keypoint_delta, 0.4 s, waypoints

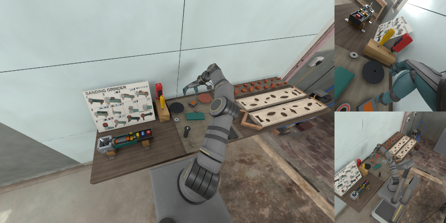R 163 527 609, 0 100 0, -98 0 19, 62, tips 12 2 104, 18 77 105, 3 77 105. Base. Camera 675, 0 76 65, 100 0 0

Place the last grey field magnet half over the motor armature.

R546582534481500468521500533t500500500i500500499m500499500 B500500500
